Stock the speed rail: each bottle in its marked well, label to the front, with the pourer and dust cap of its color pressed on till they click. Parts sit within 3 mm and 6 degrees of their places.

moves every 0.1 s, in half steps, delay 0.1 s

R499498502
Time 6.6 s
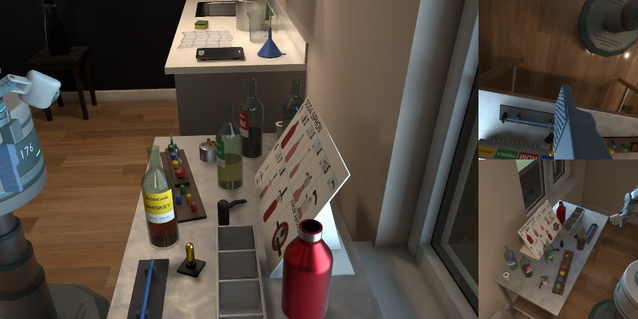C530 R392616419501600500505500600090e354479469

B504499500
B514497500
R499498502 B529494500
B543491501
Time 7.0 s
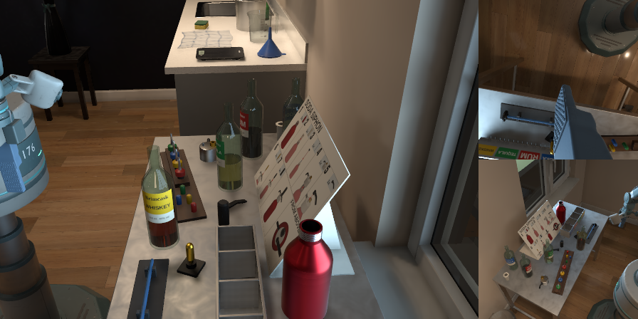C530 R395615418501600500505500600090e356479468

B553489501
B559488501
B561488501
R498496503 B560488501
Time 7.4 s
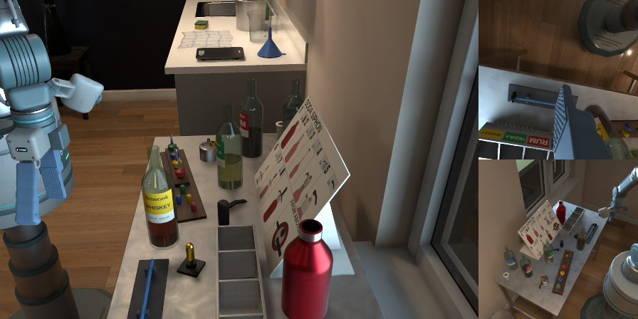C530 R418616412501600500505500600090e377479463

B554489501
B545491500
B532494500
B518496500
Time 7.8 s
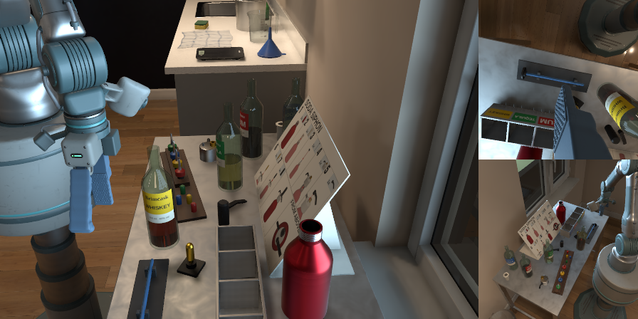C530 R439616407500600500505500600090e399479457

hold
hold
hold
hold
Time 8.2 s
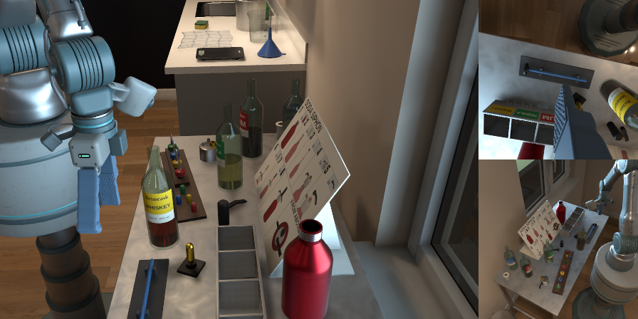C530 R441615407501600500505500600090e403479456

hold
hold
hold
R504494509500500500465
R512492519
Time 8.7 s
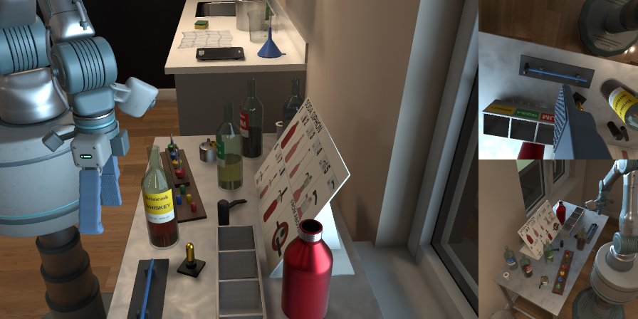C530 R441616407501600500505500600090e404479456

R525488536
R537486555
R553484576
R562482591
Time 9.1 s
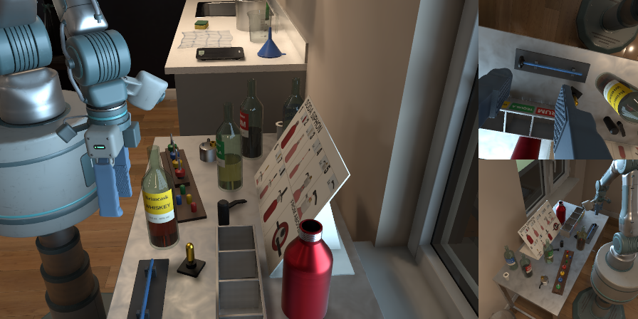C530 R447614413500600500505500600055e405478460

R569482599
R572480606
R572482610
R569482611501500498500
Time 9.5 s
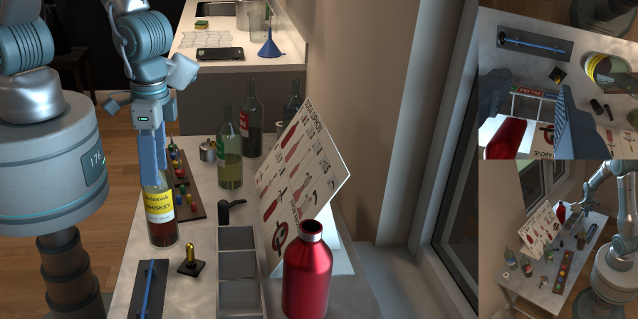C530 R461611433500600500505500600055e410475471

R569482611
R566480612501500498500
R563480614
R561480617
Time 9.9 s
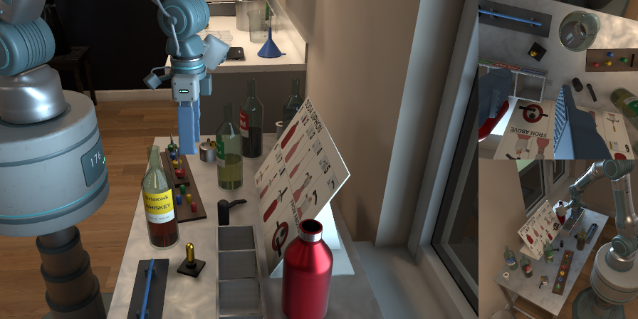C530 R476607456500600499505501600055e414475481

R557482620501502498500
R554484621
R551484621
R551484621
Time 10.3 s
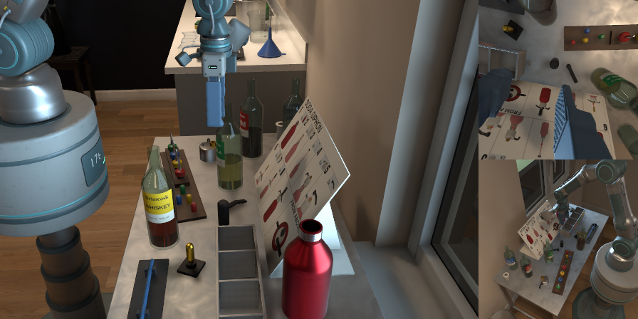C530 R489604480500600499506501600055e419476492

R551486621
R551488621
R550490620
R551492621
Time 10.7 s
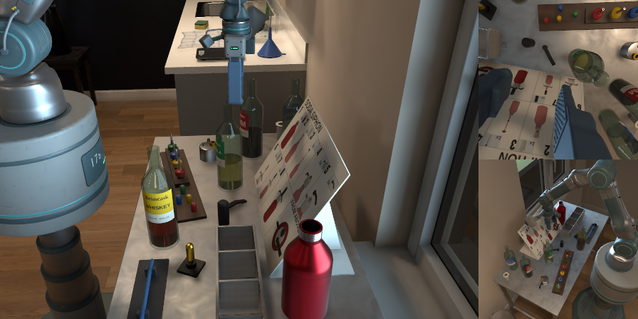C530 R500601505500600499506501600055e424479502

R554496621
R555498619
R556500617
R559502616
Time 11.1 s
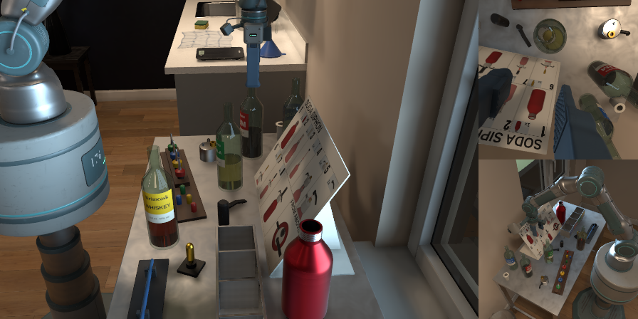C530 R511601531500600499506501600055e432486513

R559504612
R558506606501500498500
R552508593
R545508578
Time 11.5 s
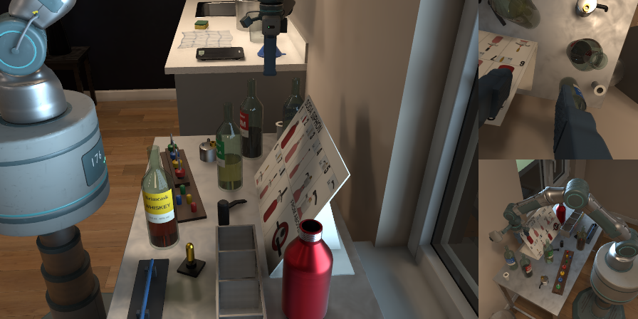C530 R524602555499600499506501600055e442498525

R536508561
R528508547
R518506529
R510504515
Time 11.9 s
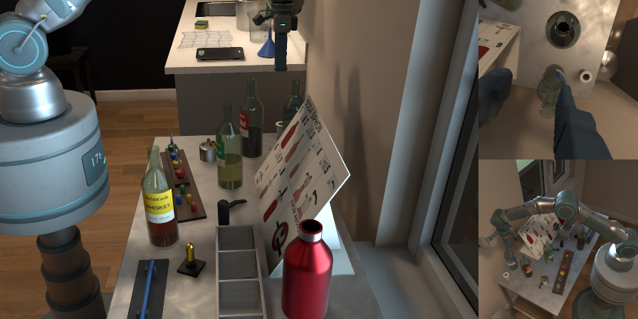C530 R532604569500600499506501600055e449510533

R502502504
R500500500
hold
hold
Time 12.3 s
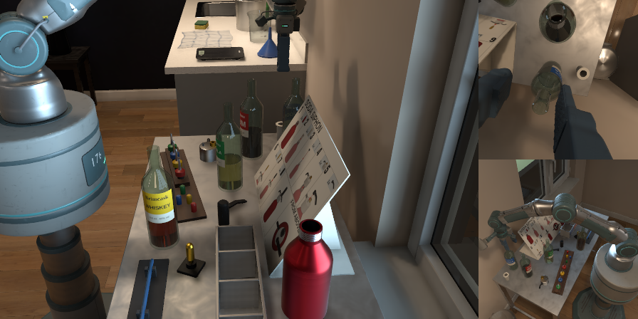C530 R534605571500600500506500600055e450512534

hold
R497496498
R496494495
hold
R496494495
hold
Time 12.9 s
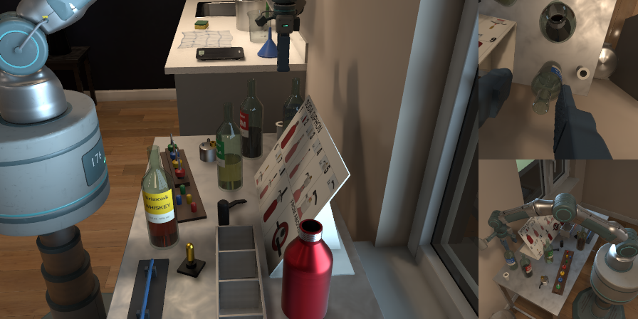C530 R534605571500600500506500600055e450512534

R497496498
hold
R501502498
R507510497
R516524496
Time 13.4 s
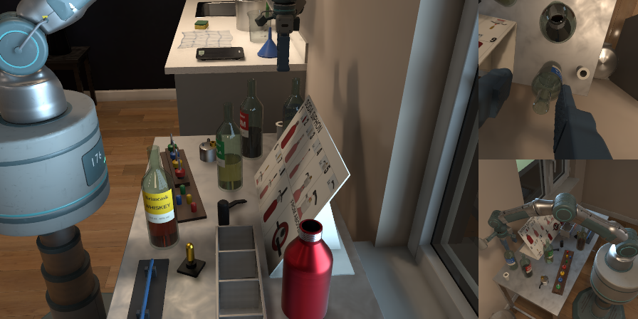C530 R534605571500600500506500600055e450512534

R525538496
R533548496
R535554495
R529548494
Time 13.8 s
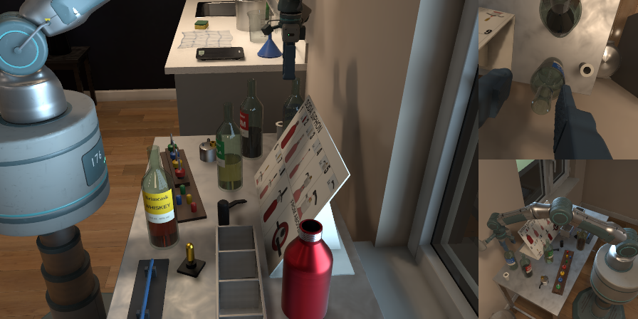C530 R539613571500600500506500600055e455520535

R520540493
R509528493
R501518494
R499506495
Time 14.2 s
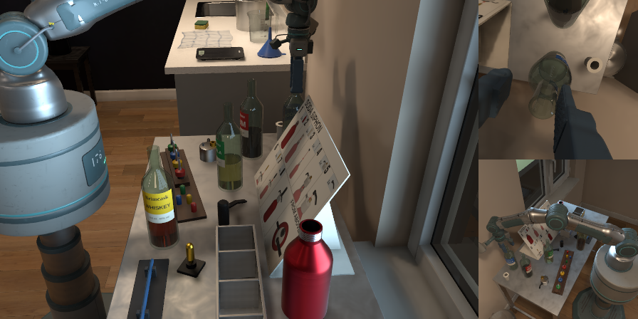C530 R544622570500600500506500600055e459530535

R498500496
R498498496500502500460
R497498498500502500460
R497498498500500500460
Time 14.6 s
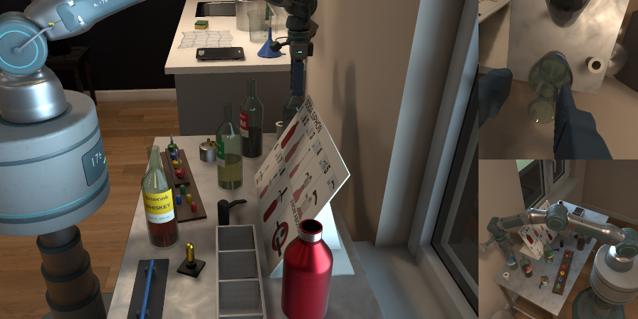C530 R544623569500600500506500600055e460531535

R497498498500500500460
R497496498500500500490
R498496496500500500490
R498496496500500500490
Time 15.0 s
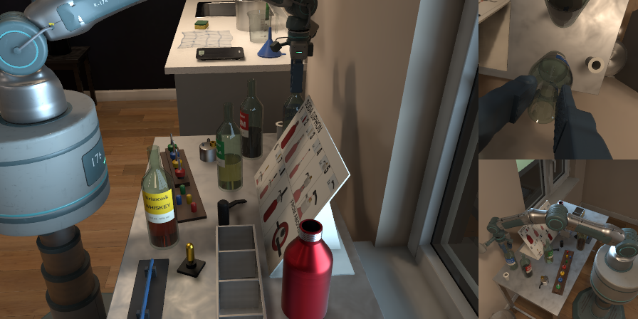C530 R544623570500600500506500600027e460531535

hold
hold
hold
hold
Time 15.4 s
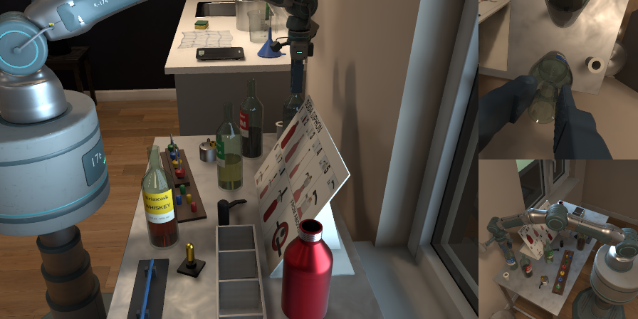C530 R545623569500600500506500600027e460531535

R497488498
R497474498
R495448497501496498500
R493422496501490498500
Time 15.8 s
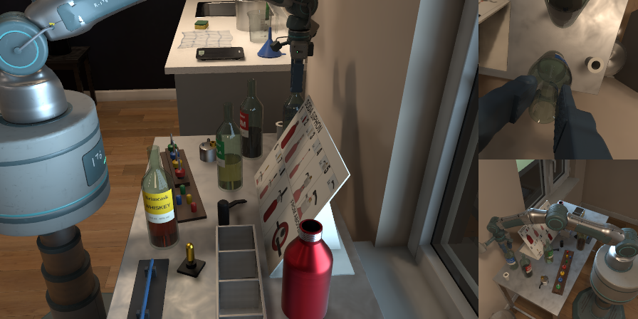C530 R545622569499600500506500600027e460530535

R487394490499484497500
R480382483498478499500
R471378474500472500500
R464384462500470500500
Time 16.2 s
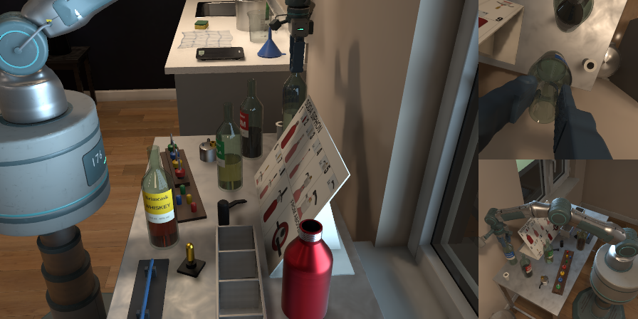C530 R543604568500600500495500600027e455519533

R456390448500472500500
R448398439500472500500
R442408429500472500500
R439420422500470500500
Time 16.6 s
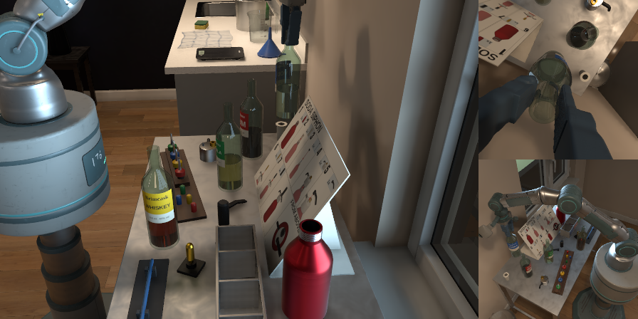C530 R534582559500600501474499597027e445501526

R438432409499470502500
R439444403497472501500
R444454395498472499500
R450462389500472500500
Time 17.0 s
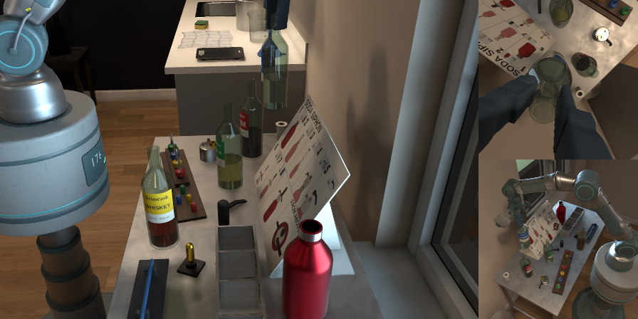C530 R522569541501600501454500589027e431485516

R458472382499472502500
R467484380497472501500
R475494378497470501500
R478502377497470501500
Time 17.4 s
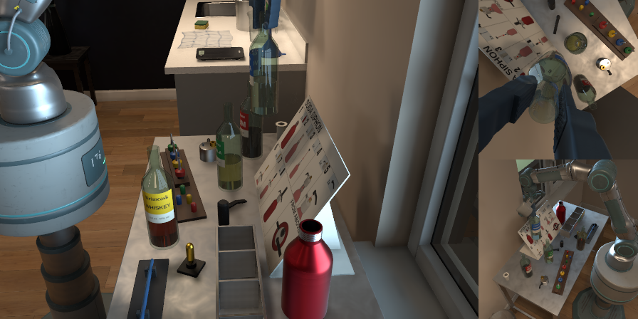C530 R513564518501600501436500577027e420476505

R482510378497472501500
R484518379497472501500
R483524380499472502500
R482528382500472500500
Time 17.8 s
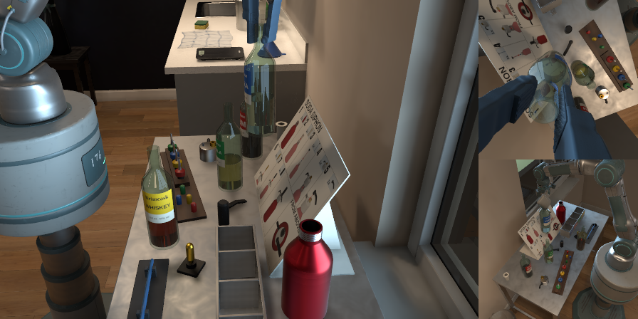C530 R509567492501600501421500562027e417475496

R475534385498476499500
R473536389497482501500
R470540394497490501500
R471542397
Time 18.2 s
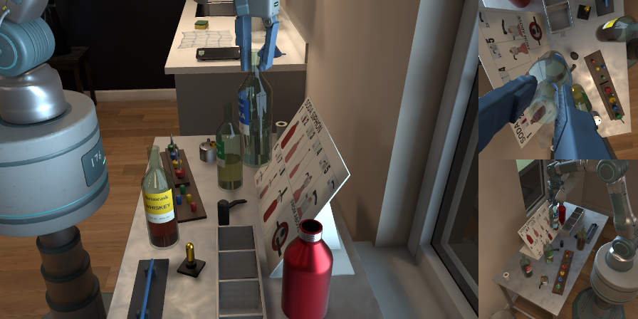C530 R504575468501600501412501547027e417475488

R467548399
R467550403
R470550417
R474550434
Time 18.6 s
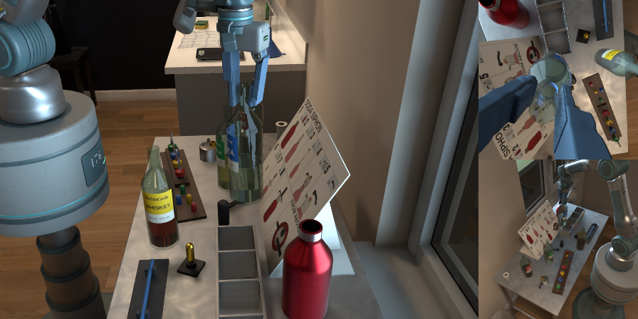C530 R498586446502600501411501545027e419478479

R481546458
R487542478
R495528492
R497516501
